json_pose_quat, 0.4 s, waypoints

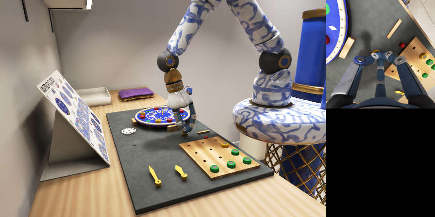R 429 -13 870, -22 10 -97, -11 99 12, 0, tips 0 -6 147, 6 4 148, -7 4 147. Base. Camera 741 656 1176, -30 -91 -29, -94 33 -4
{"arm": {"position": [0.429, -0.013, 0.870], "rotation": [0.107, 0.063, -0.991, -0.056], "gripper": 0.000, "thumb": [0.000, -0.006, 0.147], "index": [0.006, 0.004, 0.148], "middle": [-0.007, 0.004, 0.147]}, "base": [0.000, 0.000, 0.000]}

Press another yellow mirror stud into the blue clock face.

{"arm": {"position": [0.441, -0.018, 0.869], "gripper": 0.003, "thumb": [0.000, 0.006, 0.140], "index": [-0.010, -0.006, 0.137], "middle": [0.009, -0.005, 0.137]}}
